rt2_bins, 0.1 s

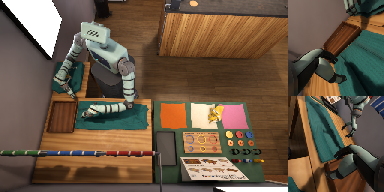R 419 -122 119, 1 0 -100, 37 93 0, 48, tips 12 9 104, 18 69 105, 3 70 105. L 491 128 116, 4 5 -100, -67 74 1, 48, tips 13 -9 104, 18 -69 105, 4 -70 105. Base. Camera 516 685 1495, -32 -18 -93, -58 81 4

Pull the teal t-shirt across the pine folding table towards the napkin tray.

0 129 133 128 128 128 142 104 128 128 128 128 128 128 128 128 128 133 126 128 128 127 127 102 128 128 128 128 128 128 128 128 128 128 128 128
